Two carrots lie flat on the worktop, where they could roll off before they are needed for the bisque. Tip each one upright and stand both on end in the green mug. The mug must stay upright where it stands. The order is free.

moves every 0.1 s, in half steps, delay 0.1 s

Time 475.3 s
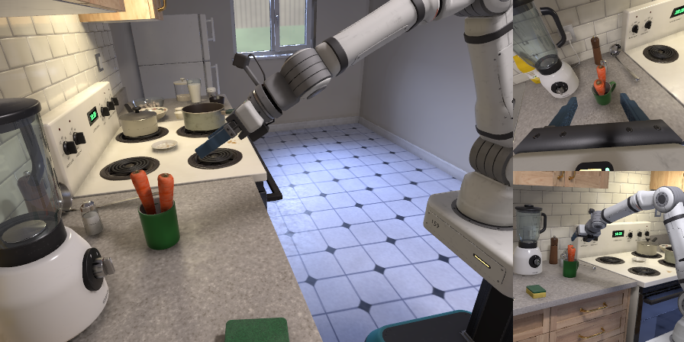C525 R472551402417555508514506599080e605488419

hold
hold
hold
hold
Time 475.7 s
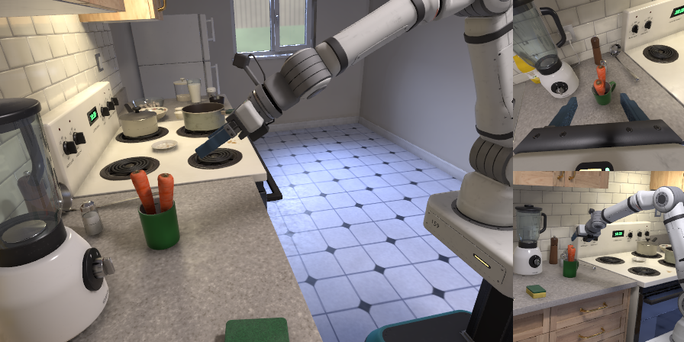C525 R472552402417555508514506599080e605488419

done
